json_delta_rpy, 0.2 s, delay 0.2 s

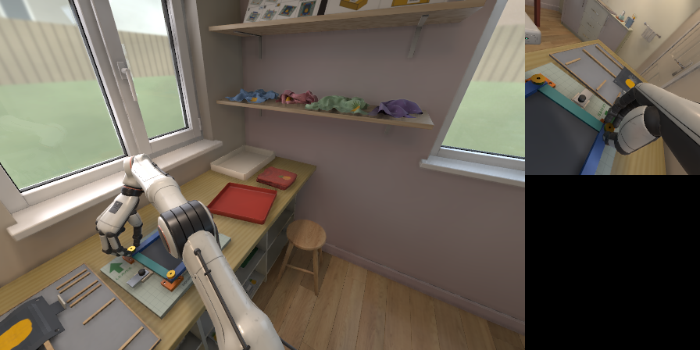R 705 98 869, 0 0 -100, -37 93 0, 17, tips 20 46 176, 34 84 178, 8 84 177, -15 61 80, -31 60 72. Base. Camera 10 95 1452, 64 -59 -49, -68 -73 0

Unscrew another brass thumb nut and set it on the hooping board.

{"arm": {"position": {"x": 0.0, "y": 0.6, "z": -0.1}, "rotation": {"roll": 0.0, "pitch": 0.1, "yaw": -8.5}, "grip": 0.17, "thumb": {"thumb_x": 0.0, "thumb_y": -4.0, "thumb_z": 0.4}, "index": {"index_x": 0.2, "index_y": 3.5, "index_z": 0.1}, "middle": {"middle_x": 0.0, "middle_y": 3.4, "middle_z": 0.2}}}
